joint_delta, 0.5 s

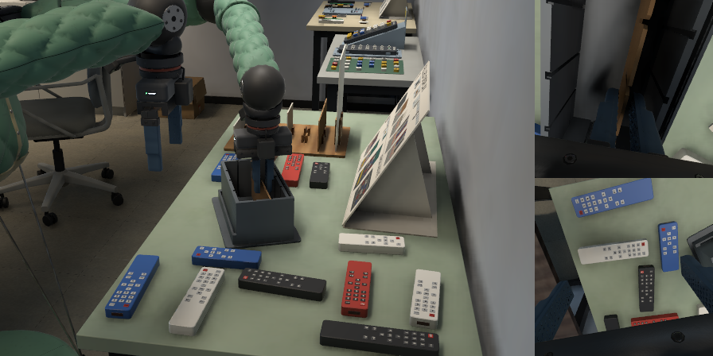R joints 111 66 -96 117 -77 97 -129, 660 -368 262, 0 0 -100, 0 100 0, 110. L joints 100 17 -105 92 -81 78 2, 778 -96 85, 0 0 -100, 95 31 0, 13. Torso joints 569. Base. Camera 937 -1291 617, -11 91 -39, 99 12 0

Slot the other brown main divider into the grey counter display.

L510502507502507510504500 B500500500
